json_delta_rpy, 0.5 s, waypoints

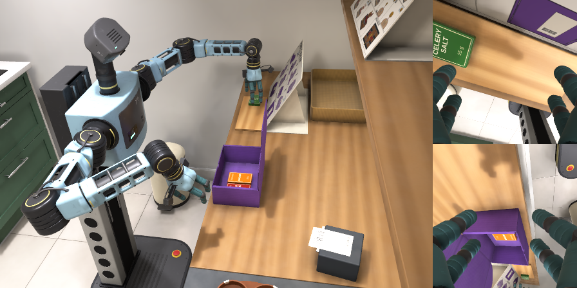R 393 -260 1028, 25 38 -89, -96 25 -16, 56, tips 18 -36 131, 19 36 131, -19 37 131, -19 -36 131. L 486 486 967, 0 -1 -100, 34 -94 1, 101, tips 19 59 131, 19 -58 131, -19 -58 131, -19 58 131. Base. Camera 673 -1121 1838, -19 80 -58, 98 19 -6

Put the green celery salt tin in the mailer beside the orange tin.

{"right": {"position": {"x": 0.2, "y": 0.2, "z": 0.0}, "rotation": {"roll": 0.0, "pitch": 0.1, "yaw": 0.0}, "grip": 0.51, "thumb": {"thumb_x": 0.0, "thumb_y": -0.8, "thumb_z": -0.4}, "index": {"index_x": 0.0, "index_y": 0.2, "index_z": 0.0}, "middle": {"middle_x": 0.0, "middle_y": 0.9, "middle_z": -0.3}, "ring": {"ring_x": 0.0, "ring_y": -0.9, "ring_z": -0.2}}, "left": {"position": {"x": -0.9, "y": 97.2, "z": -8.0}, "rotation": {"roll": 0.3, "pitch": 0.1, "yaw": -22.5}, "thumb": {"thumb_x": 0.0, "thumb_y": -0.2, "thumb_z": 0.0}, "index": {"index_x": 0.0, "index_y": 0.2, "index_z": 0.1}, "middle": {"middle_x": 0.0, "middle_y": -0.4, "middle_z": 0.1}, "ring": {"ring_x": 0.0, "ring_y": 0.4, "ring_z": -0.1}}, "base": {"forward": 0.1, "left": 0.0, "turn_left": 0.0}}
